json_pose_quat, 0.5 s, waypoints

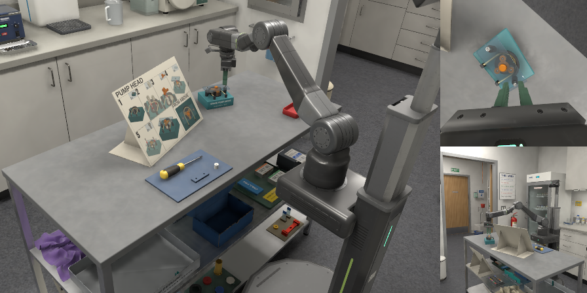R 760 -179 108, 0 0 -100, 70 -71 -1, 20. Base. Camera -496 1096 901, 59 -60 -54, -68 -73 6
{"arm": {"position": [0.760, -0.179, 0.108], "rotation": [0.003, -0.925, -0.380, 0.001], "gripper": 0.020}, "base": [0.000, 0.000, 0.000]}

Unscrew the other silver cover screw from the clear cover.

{"arm": {"position": [0.760, -0.184, 0.107], "rotation": [0.000, -0.984, -0.177, 0.003]}}
